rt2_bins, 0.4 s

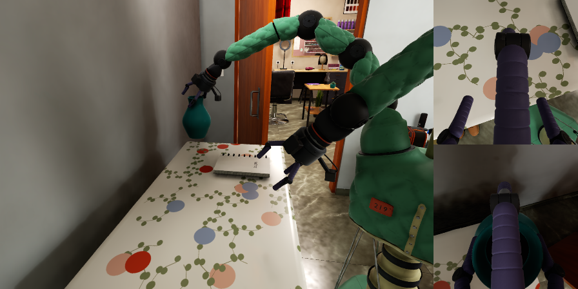R 424 -818 225, 36 -57 -74, -54 -77 33, 82. L 518 -203 135, 28 -58 -76, -62 -71 32, 99. Camera 985 213 451, -53 -77 -36, -82 57 -2

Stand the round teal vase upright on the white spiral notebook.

0 127 147 128 128 130 134 76 128 128 128 128 128 128 7
